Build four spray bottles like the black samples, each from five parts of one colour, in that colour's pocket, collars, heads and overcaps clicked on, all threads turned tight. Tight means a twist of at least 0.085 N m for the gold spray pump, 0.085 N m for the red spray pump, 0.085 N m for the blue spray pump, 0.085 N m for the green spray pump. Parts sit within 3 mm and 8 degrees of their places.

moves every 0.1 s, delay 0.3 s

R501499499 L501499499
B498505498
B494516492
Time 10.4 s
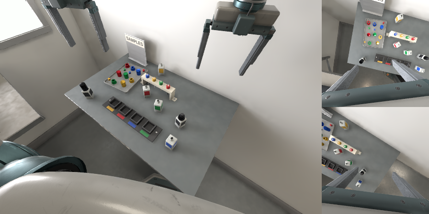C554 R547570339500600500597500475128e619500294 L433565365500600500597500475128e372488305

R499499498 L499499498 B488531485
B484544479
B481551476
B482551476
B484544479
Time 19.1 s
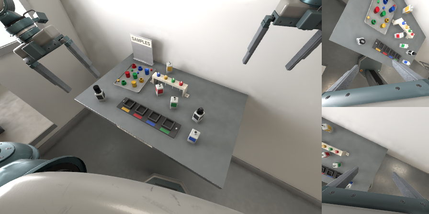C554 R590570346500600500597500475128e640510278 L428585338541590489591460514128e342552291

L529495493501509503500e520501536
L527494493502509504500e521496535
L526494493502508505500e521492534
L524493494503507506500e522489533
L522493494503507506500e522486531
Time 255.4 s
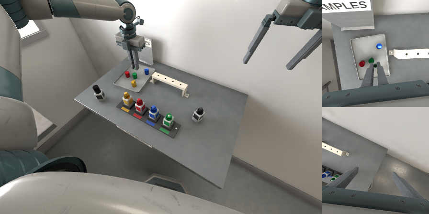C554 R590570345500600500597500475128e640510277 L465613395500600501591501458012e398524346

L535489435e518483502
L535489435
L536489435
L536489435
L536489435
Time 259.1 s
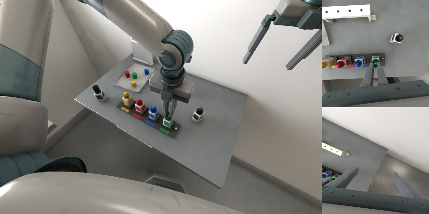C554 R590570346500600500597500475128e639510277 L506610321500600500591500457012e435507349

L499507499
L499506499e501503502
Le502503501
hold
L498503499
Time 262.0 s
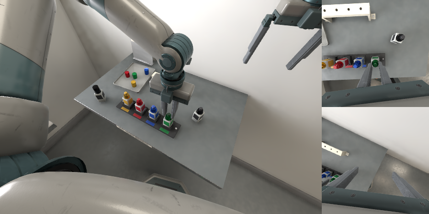C554 R590570346500600500597500475128e639509277 L506611320500600500591500458024e436507349

L471488537e454503495
L464497547
L460503552
L459507553
L458509554501500500500
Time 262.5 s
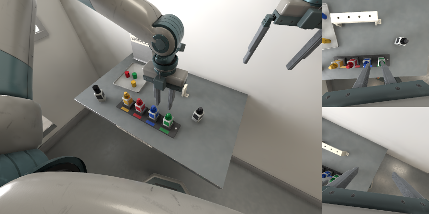C554 R590570346500600500597500475128e639510277 L500604329500600500590500457039e425505348

L459510554e459519493
L458510554e463517492
L459510554
L459510553
L459512553
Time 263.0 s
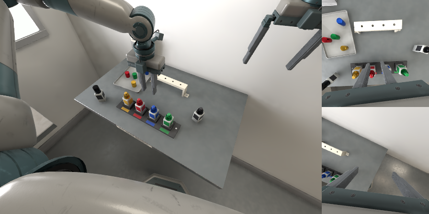C554 R590570346500600500597500475128e640510277 L484607351500600499590499457039e405513345

L460514552
L463519548
L469522541e492518501
L478524529e498515503
L487523517
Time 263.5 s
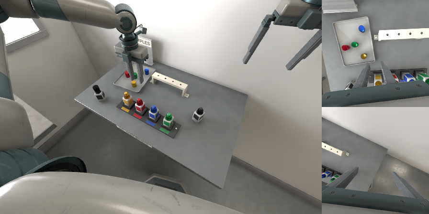C554 R590570346500600500597500475128e640510277 L468612373500600499590499457039e392520342

L494519507
L498512502
L500506500
hold
hold
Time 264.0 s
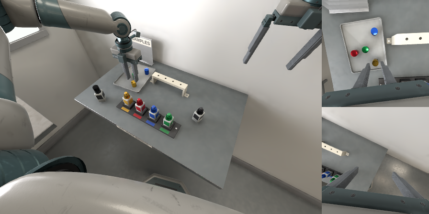C554 R590570346500600500597500475128e640509277 L460622383500600500590500457039e390526342

hold
hold
hold
hold
L501499498
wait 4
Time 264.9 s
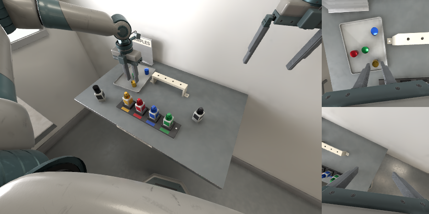C554 R590570346500600500597500475128e640509277 L460623383500600500591500457039e390527343

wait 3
L500503499
L499508500
L499514500
L499516500
L500514499
L500510499
hold
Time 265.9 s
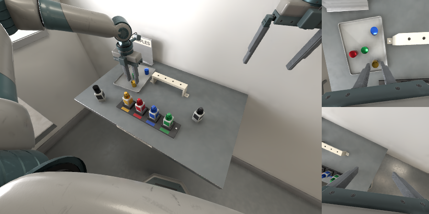C554 R590570346500600500597500475128e640509277 L460625383500600500591500457039e391528343

hold
hold
L500499499500500500461
hold
hold
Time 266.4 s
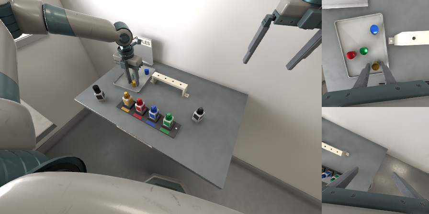C554 R590570346500600500597500475128e640509277 L460629384500600500591500457039e391531344

hold
hold
L500493498
L500484498
L500469494500497500500e498483495
L499456489500494500500e495475491
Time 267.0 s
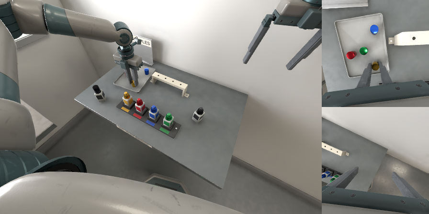C554 R590570346500600500597500475128e640509277 L460629384500600500591500457027e391531344

L499447476500490500500
L498446463500488500500
L498452450499487500500
L497460441499486500500
L497469438499487500500e484481481
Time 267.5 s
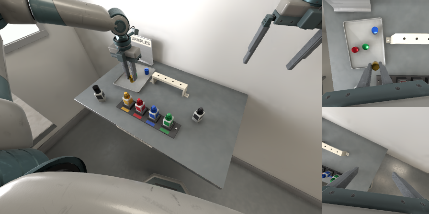C554 R590570345500600500597500475128e640509277 L460615379500600501593500464027e389524341

L496479439499488500500
L497491451499491500500
L498503464498493500500
L499509480
L500510490
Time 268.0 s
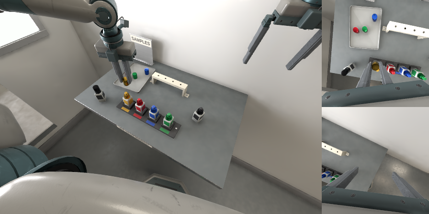C554 R590570346500600500597500475128e640510277 L459601357500600501598500481027e380515332

L500507496
hold
hold
L500499499
hold
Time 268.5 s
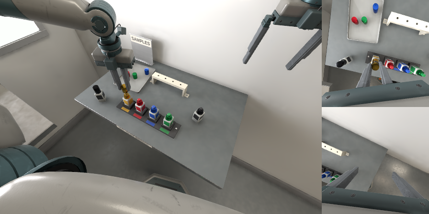C554 R590570346500600500597500475128e640510277 L459604350500600499599500486027e378516331

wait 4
L500502498
L500505498501500500500
L500508498
L500510498
L500509499
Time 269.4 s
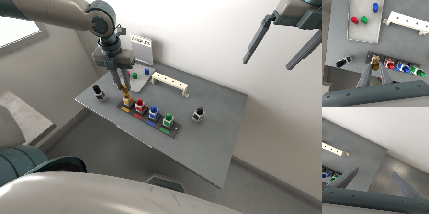C554 R590570346500600500597500475128e640510277 L459604350500600500599499486027e378516331

L500508499
L499506499
L499505499
L500504499
L500503499
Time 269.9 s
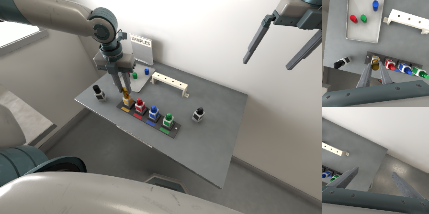C554 R590570346500600500597500475128e640510277 L459608350500600500599500486027e378518332

L500502499
hold
hold
hold
L500502499
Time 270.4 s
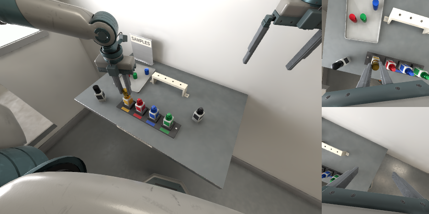C554 R590570346500600500597500475128e640510277 L459610350500600500599500486027e378519332

L500506499
L500509499e505501504
L500510499e505501504
L500508499e506502504
L500508499
L500508499
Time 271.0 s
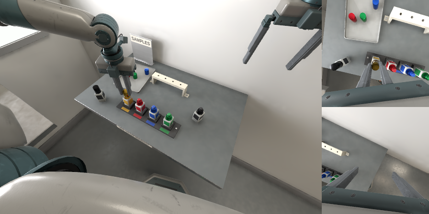C554 R590570346500600500597500475128e640510277 L459612350500600500599500486027e379520333

L500507499
L500504499
L500500499
L500497499
L500493499
